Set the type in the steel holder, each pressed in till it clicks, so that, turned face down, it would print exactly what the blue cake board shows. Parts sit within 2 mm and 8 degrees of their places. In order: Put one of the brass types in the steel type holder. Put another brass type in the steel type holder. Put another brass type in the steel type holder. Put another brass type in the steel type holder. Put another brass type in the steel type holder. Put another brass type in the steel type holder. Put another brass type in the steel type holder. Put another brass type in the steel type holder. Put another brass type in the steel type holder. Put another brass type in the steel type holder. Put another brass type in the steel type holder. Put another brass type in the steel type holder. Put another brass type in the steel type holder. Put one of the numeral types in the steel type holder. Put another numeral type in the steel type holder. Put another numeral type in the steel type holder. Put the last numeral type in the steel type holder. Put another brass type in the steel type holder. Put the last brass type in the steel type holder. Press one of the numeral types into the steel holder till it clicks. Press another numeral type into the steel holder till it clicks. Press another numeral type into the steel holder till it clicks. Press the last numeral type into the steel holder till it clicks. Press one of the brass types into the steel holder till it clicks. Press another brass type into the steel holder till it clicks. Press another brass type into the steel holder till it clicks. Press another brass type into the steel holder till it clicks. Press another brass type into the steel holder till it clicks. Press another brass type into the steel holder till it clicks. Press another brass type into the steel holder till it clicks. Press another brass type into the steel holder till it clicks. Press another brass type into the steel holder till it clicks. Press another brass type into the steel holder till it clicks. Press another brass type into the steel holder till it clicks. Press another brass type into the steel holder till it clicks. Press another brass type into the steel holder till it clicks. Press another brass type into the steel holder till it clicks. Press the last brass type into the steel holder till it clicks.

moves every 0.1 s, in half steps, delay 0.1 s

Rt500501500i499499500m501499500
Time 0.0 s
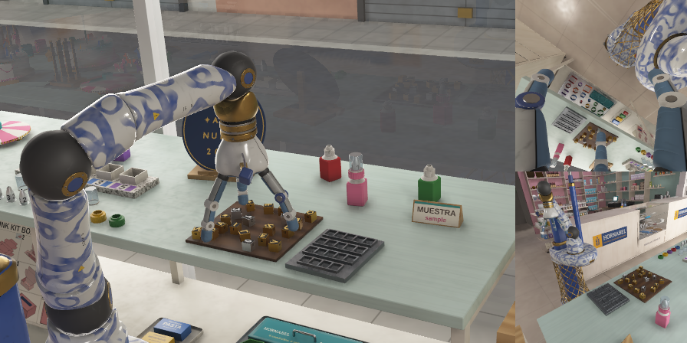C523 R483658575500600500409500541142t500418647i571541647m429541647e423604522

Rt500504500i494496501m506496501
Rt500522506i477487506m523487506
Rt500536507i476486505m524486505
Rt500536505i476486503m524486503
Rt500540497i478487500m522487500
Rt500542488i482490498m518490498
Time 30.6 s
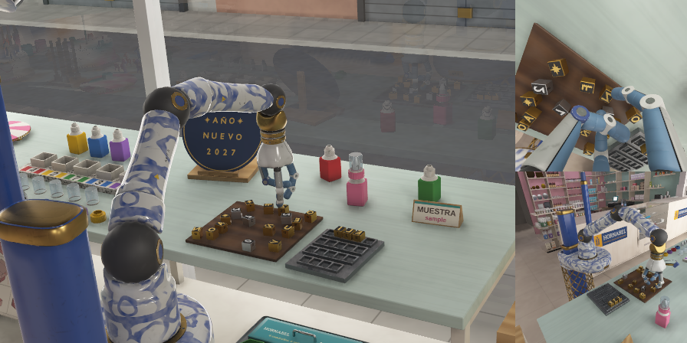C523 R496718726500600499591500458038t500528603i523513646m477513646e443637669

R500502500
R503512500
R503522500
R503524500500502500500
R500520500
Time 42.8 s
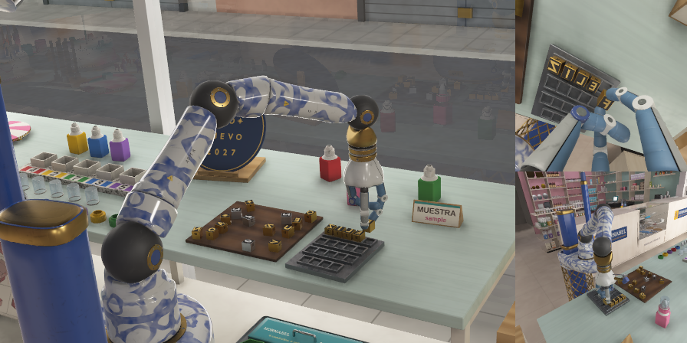C523 R543714678500600500581500441028t500528603i517507648m483508648e468632654

R497536503
R499526501
R500518500
R500514500
hold
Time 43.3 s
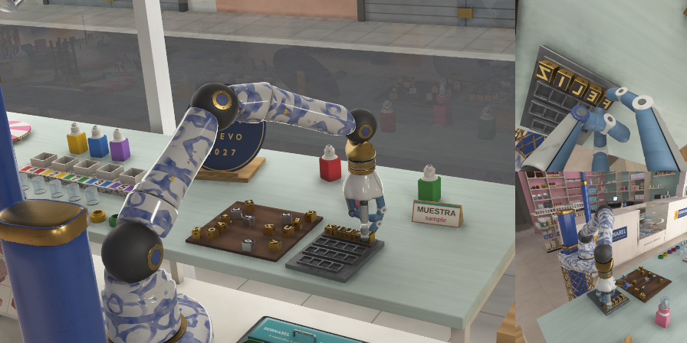C523 R543721678501600501581500442028t500528603i517507647m483508648e469633655

hold
hold
hold
Ri508505500m494503500
Ri512507499m490506500
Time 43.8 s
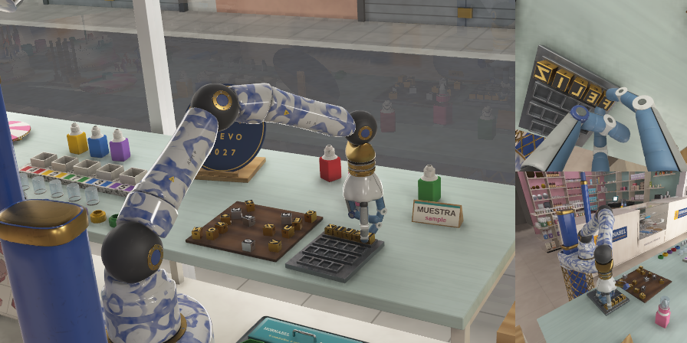C523 R543722678501600501581500442029t500528603i518508647m482508647e469633655

Ri511506498m488507499
Ri507504500m493504500
Ri499501501m501501500
Ri496499501m504499500
Ri495499500m504499500
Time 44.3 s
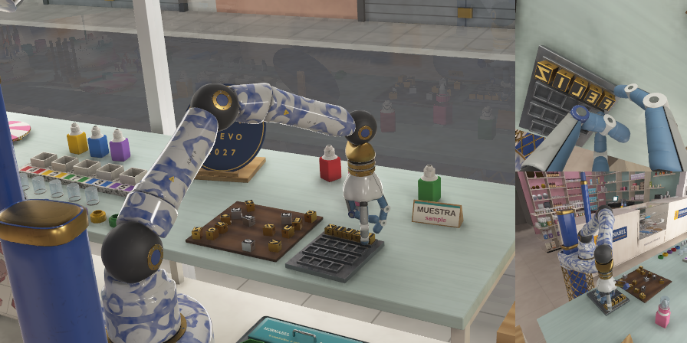C523 R543721678501600501581500442043t500528603i527514647m473514647e469633655

hold
hold
hold
R500488500
R500476500
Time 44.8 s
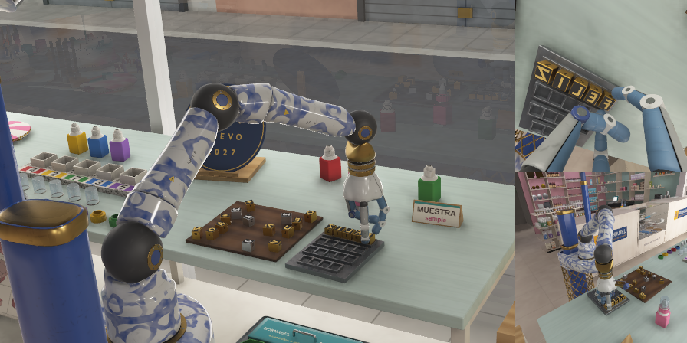C523 R543721678501600501581500442039t500528603i523513647m476513647e469633655

R493470505500498500500
R484472512500494500500
R461478532500486500500
R437486553499478501500
R414494573499470501500
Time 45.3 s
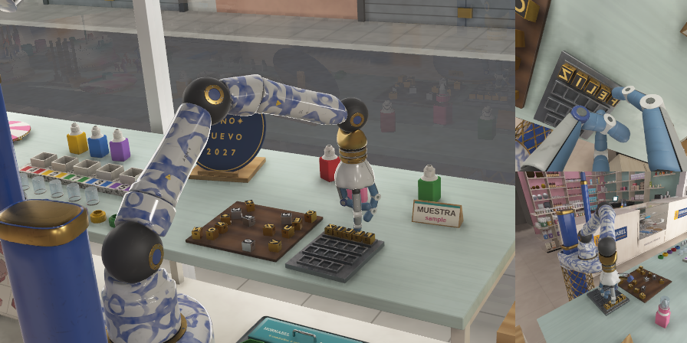C523 R537715683501600502585500448039t500528603i523513647m476513647e465630654

R402496584499464501500e439488521
R392500589499462501500e435492522
R391500590500462500500e440496519
R392500589500462500500
R392498589499460501500
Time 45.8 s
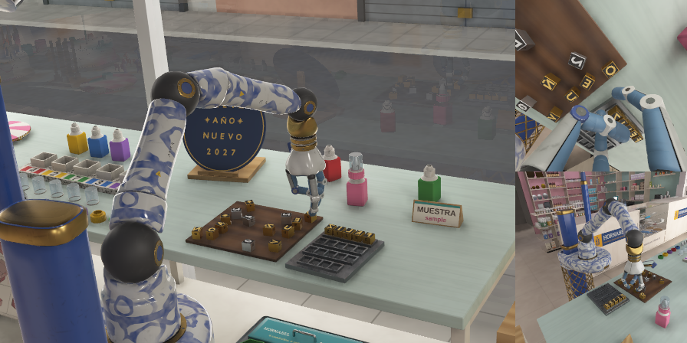C523 R508714708501600501598499482039t500528603i523513647m476513647e446627660

R394500590499462501500
R395502589500462503500
R400506583501464501500
R411512573500468500500
R433516555500476500500
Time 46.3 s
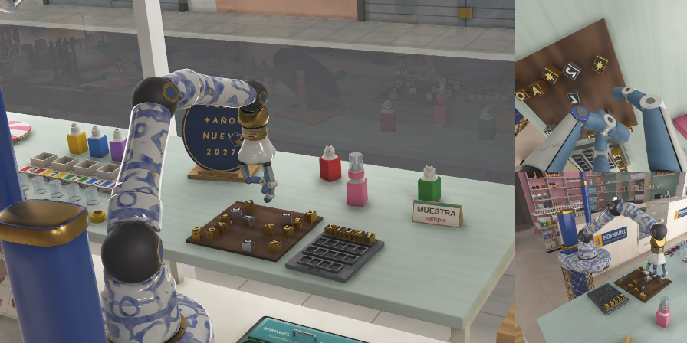C523 R481715730501600500599499516039t500528603i523513647m476513647e437632666

R460516534501486501500
R482508514501494501500
hold
R500500500
hold
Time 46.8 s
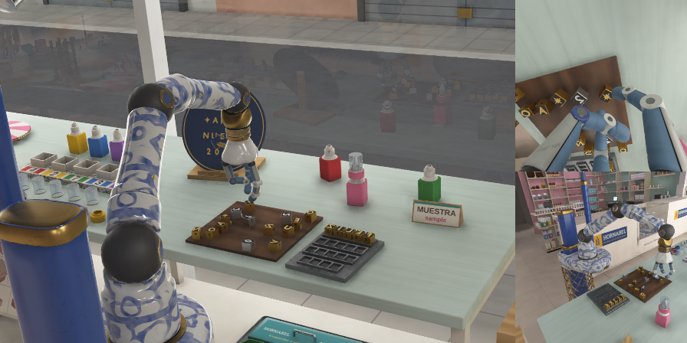C523 R476718735500600500598500522039t500528603i523513647m476513647e435634668

R500502500
R501512501
R501522501500502500500
R501524501
R500522500
hold
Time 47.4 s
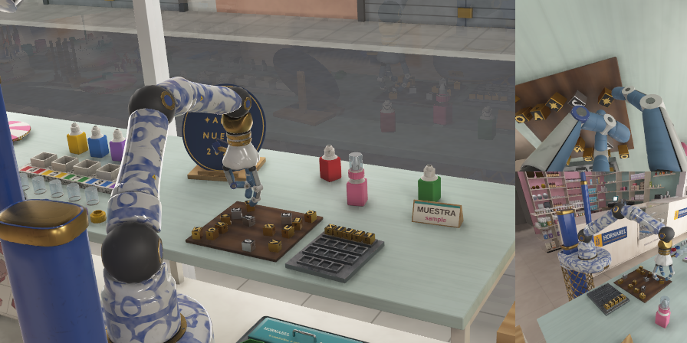C523 R476722735500600500598500521039t500528603i523513647m476513647e436636669

R500504500
hold
hold
Ri492495500m509496500
hold
hold
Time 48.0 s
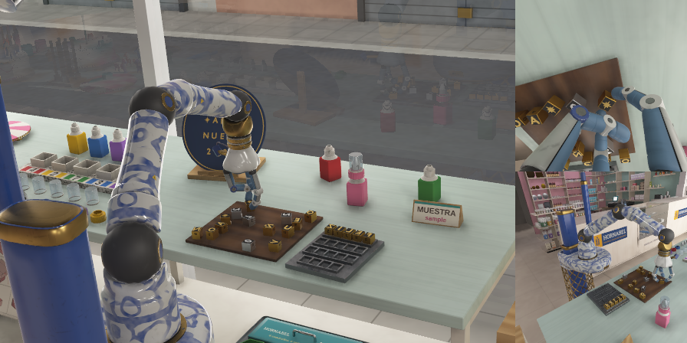C523 R476723735500600500598500521036t500528603i522512647m478512647e436636669

Ri494497499m506496498
Ri491497498m509495497
Ri488497497m511495495
Ri486498495m514496494
Ri484499493m516497492
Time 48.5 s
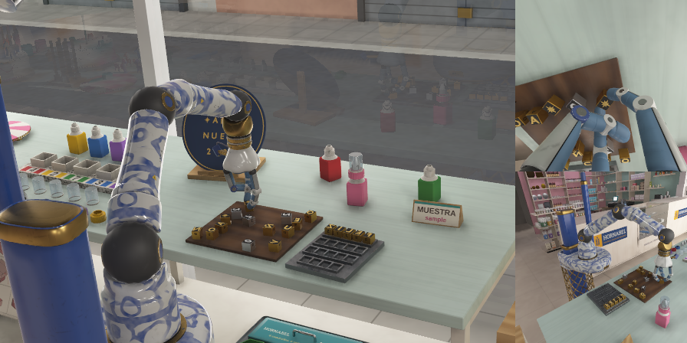C523 R476723735500600500598500521029t500528603i517508648m482508648e436636669

Ri483500492m518499491
hold
hold
R500482500
R501462499
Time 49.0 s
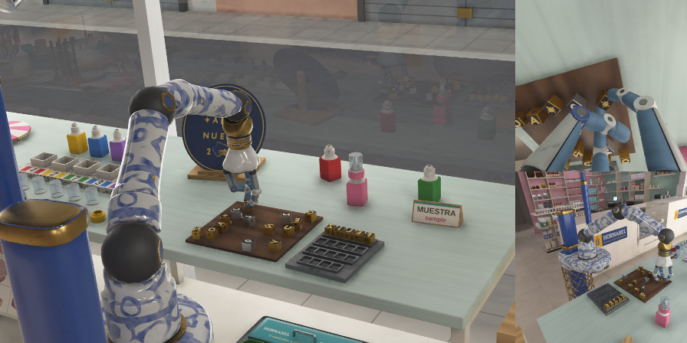C523 R476723735500600500598500521028t500528603i517509647m483507646e436636669

R505452494500502500500
R512456487500504500500e496482489
R532466467500512500500
R553478443500520500500
R577488419500528500500
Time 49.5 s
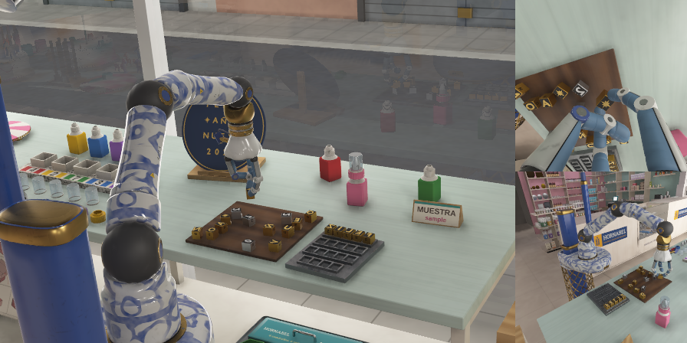C523 R479713732500600500599500517028t500528603i517510647m483507646e435632666

R593494401499532501500
R598498395499534501500
R601498392499536499500
R601498392499536499500e535484478
R600498393499536499500e541492480
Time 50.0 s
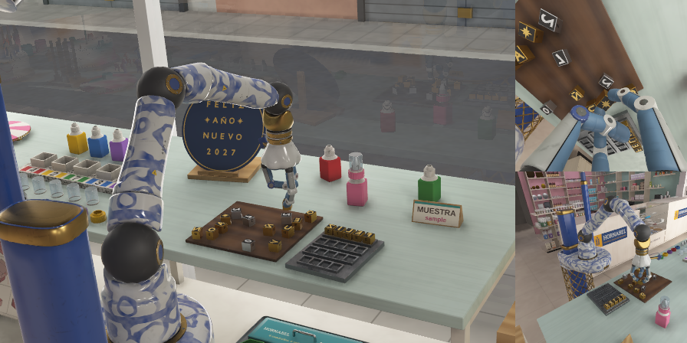C523 R505712704500600500599500485029t500528603i517510647m483507646e446622656

R598500395499536499500e547498480
R597500393500534500500e551502481
R593500398500532500500
R584504408499530499500
R561504434499522499500
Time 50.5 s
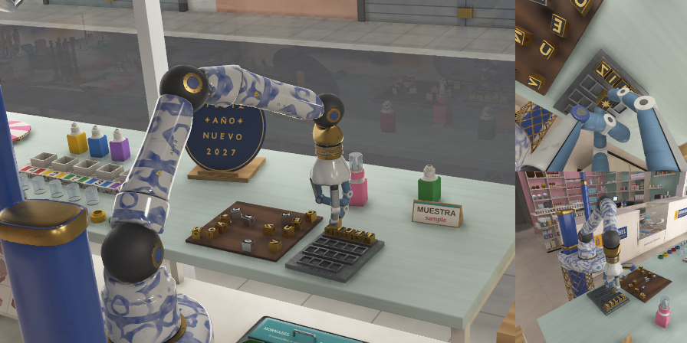C523 R528712678499600501591501458029t500528603i517510647m483507646e457622652

R539504459499514499500
R519502482
hold
hold
hold
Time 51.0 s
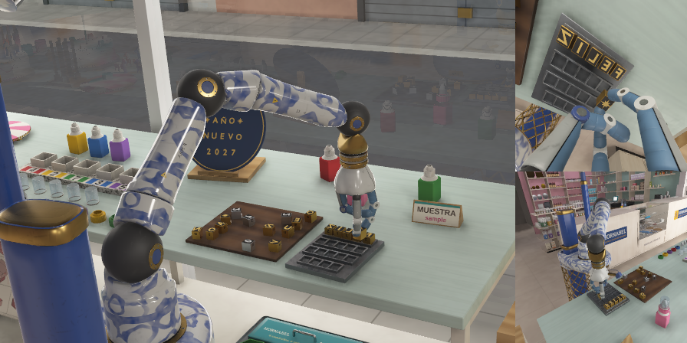C523 R537713668500600500585500447028t500528603i517510647m483507646e463624650

R496518499505494494500
R493536499509488490500
R494534500507490493500
R500524500503496497500
R500518500
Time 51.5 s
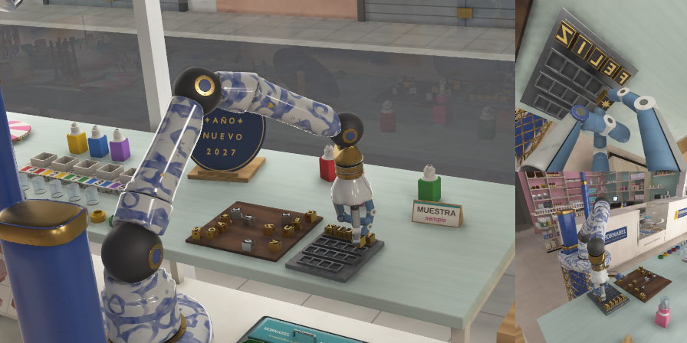C523 R537719668505600504588498452028t500528603i517510647m483507646e462623650

R500514500
hold
R500502500
hold
hold
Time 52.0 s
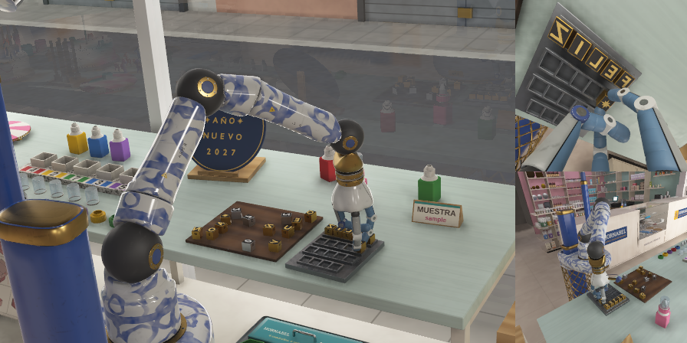C523 R537722668505600504588498452029t500528603i517510647m483507646e463624650

Ri502501500m493504500
Ri504502500m488507499
Ri505503500m489506498
Ri503501500m492505499
Ri499500500m500501501
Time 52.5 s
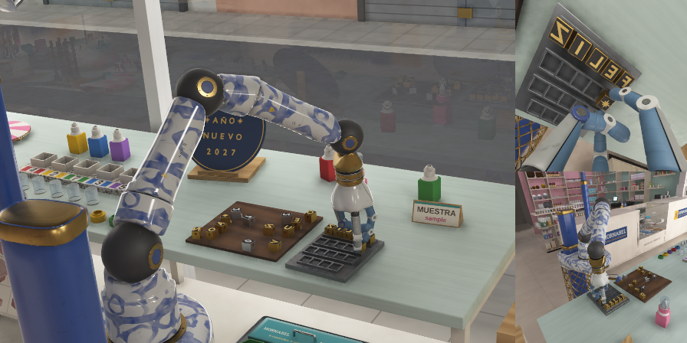C523 R537722668505600504588498452039t500528603i521512647m473513645e463624650

Rm504499502
Rm505499502
Ri499499499
Rm502500500
hold
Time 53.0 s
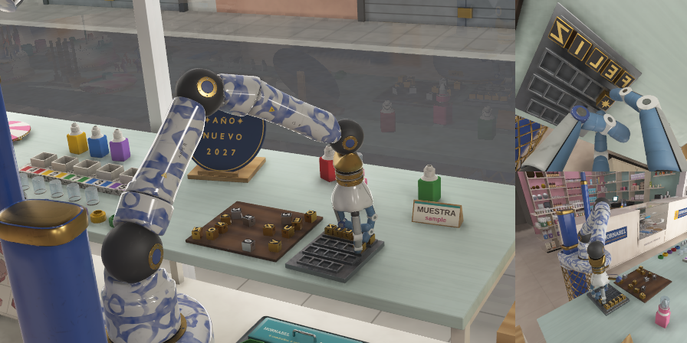C523 R537722668505600504588498452037t500528603i520512647m476513647e463624650

Rm501500500
hold
R500498500
R500488500
R499476499
R492470503500496500500
R481470510500490500500
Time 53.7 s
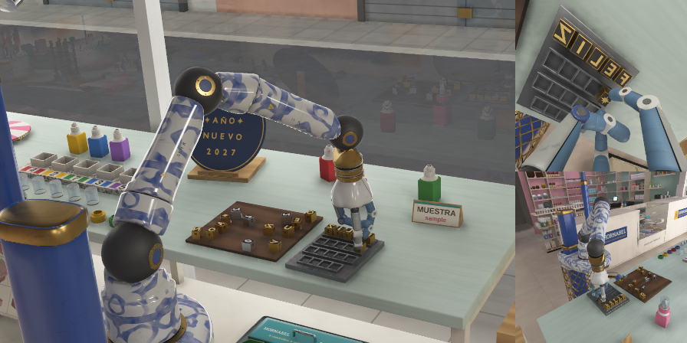C523 R536718668505600504588498453035t500528603i519511646m477513647e461622649

R456478523499478501500
R428486536499464501500
R400494550499450501500
R386496557499442501500
R380498560496440502500
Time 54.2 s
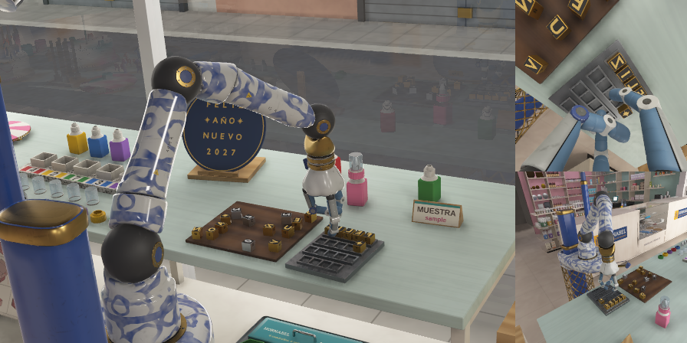C523 R515714679503600505599498487035t500528603i519511646m477513647e449614646

R379500561496438502500e442482494
R376500561496438502500
R378500560496438502500
R376498561496438502500
R378500560499440501500
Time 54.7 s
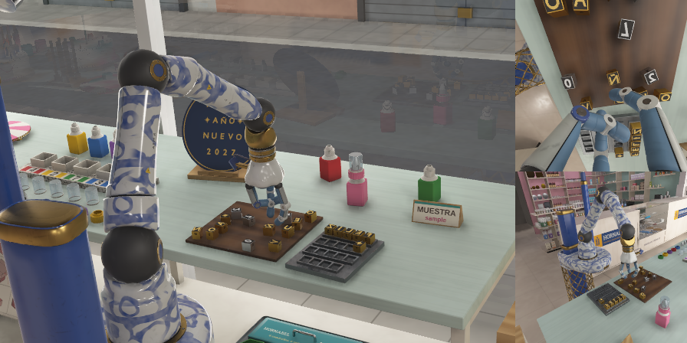C523 R483714695501600501590499543035t500528603i519511646m477513647e435610644

R383506557499442501500
R397512550497450500500
R423516539497462500500
R452516524499476501500
R481510510
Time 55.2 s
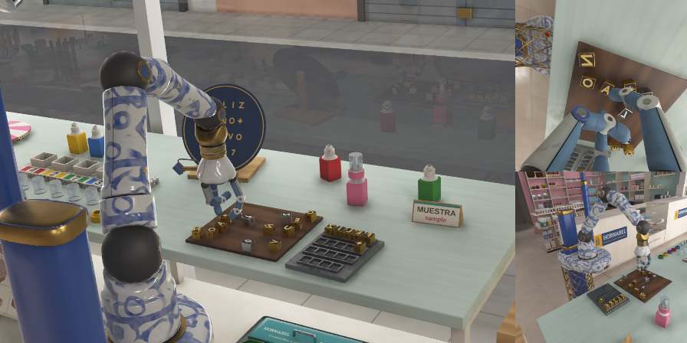C523 R460717706501600499566500575035t500528603i519511646m477513647e428611646

R495504503501498501500
hold
R501498499
hold
hold
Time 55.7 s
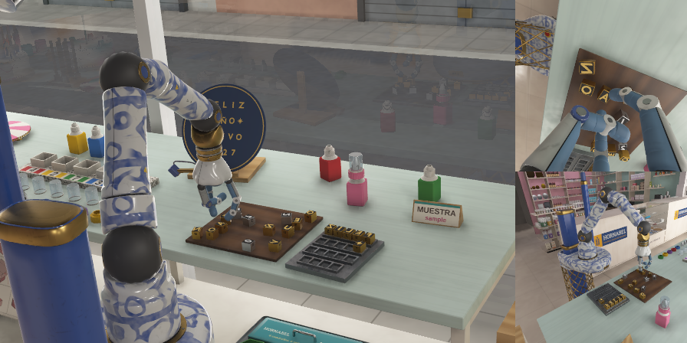C523 R459718707500600500565500576035t500528603i519511646m477513647e428611646

hold
R501500499
hold
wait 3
R499512499
R497524497500502500500
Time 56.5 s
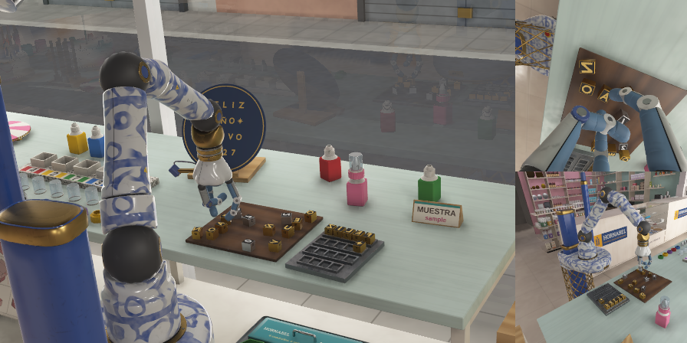C523 R459719706500600500565500576035t500528603i519511646m477513647e428612647

R499526499
R499520499
R500512500
hold
hold
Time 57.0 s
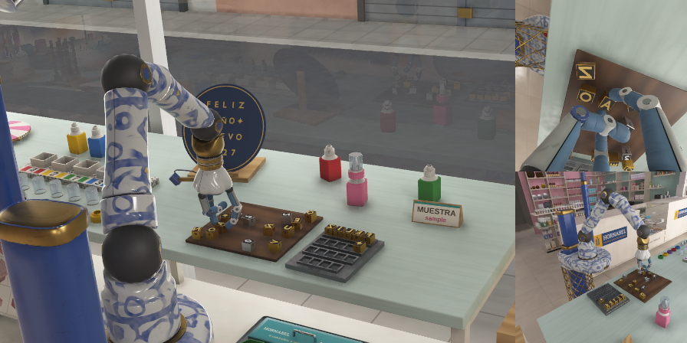C523 R459723706500600500566500575035t500528603i519511646m477513647e428613649

hold
Ri496498500m508495500
hold
Ri496498500
Ri494497500m508496499
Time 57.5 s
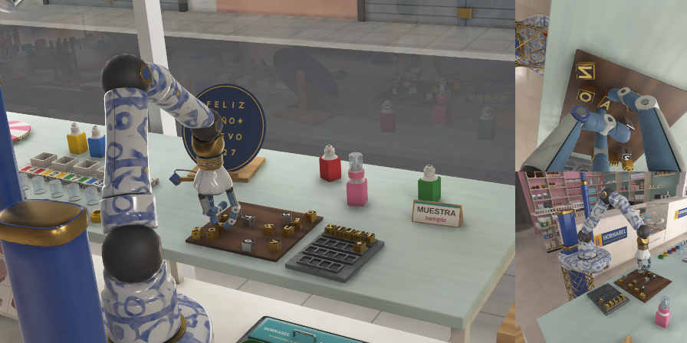C523 R459723706500600500566500575031t500528603i518510647m481510648e428613649

Ri491496498m511496497
Ri488496497m514496496
Ri486496495m516496494
Ri484497493m517497492
Ri482498491m517498491
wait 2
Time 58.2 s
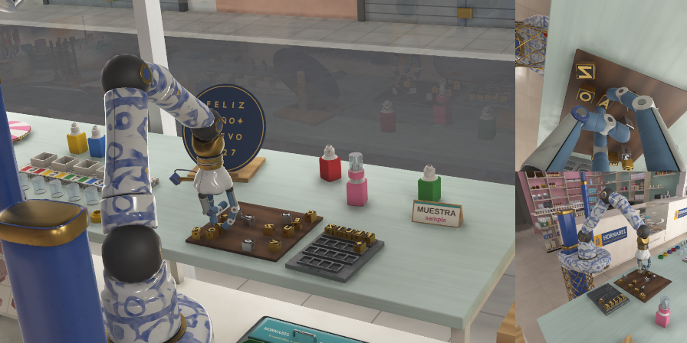C523 R459723706500600500566500575028t500528603i517508648m483508648e428613649

hold
R500480500
R500462500
R505452497500504500500
R518454492500510500500
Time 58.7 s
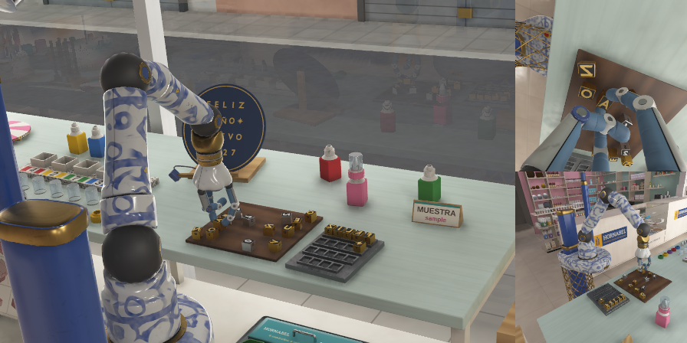C523 R459718706500600500566500575028t500528603i517507647m482508647e428611646

R547466477500526500500e505490486
R579478465500544500500
R609488449499562499500
R631496440499574499500
R642500433500580500500
